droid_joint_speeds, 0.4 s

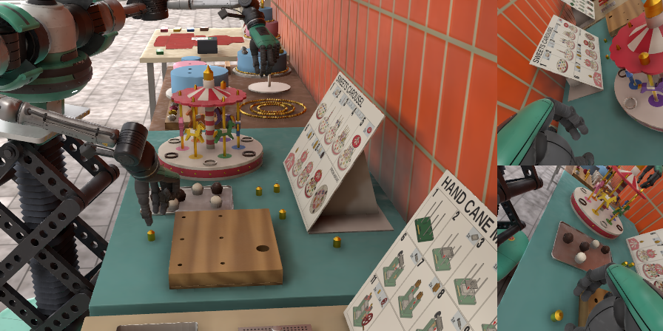R joints 92 77 -105 92 128 -63 -88, 435 -337 27, 1 1 -100, 5 100 1, 39, tips 15 20 124, 24 74 125, 6 74 125, -10 40 66, -21 39 59. L joints 110 74 -101 84 119 -65 -45, 532 377 183, 0 0 -100, -64 77 0, 25, tips 15 -27 124, 24 -67 125, 6 -67 125, -10 -40 66, -21 -39 60. Torso joints 257. Base. Camera 858 -1389 573, -19 91 -37, 98 20 -1

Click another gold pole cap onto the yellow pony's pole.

[-0.03, -0.02, 0.01, -0.04, 0.02, -0.05, -0.09, 0.60, 0.000, 0.000, 0.000, 0.000, 0.000, 0.000, 0.000, 0.000, 0.000, 0.000, 0.000, 0.000, 0.000, 0.000, 0.000, 0.00, 0.00, 0.00, 0.00, 0.00, 0.00, 0.00, 0.74, 0.000, 0.000, 0.000, 0.000, 0.000, 0.000, 0.000, 0.000, 0.000, 0.000, 0.000, 0.000, 0.000, 0.000, 0.000, 0.000, 0.000, 0.000, 0.000]
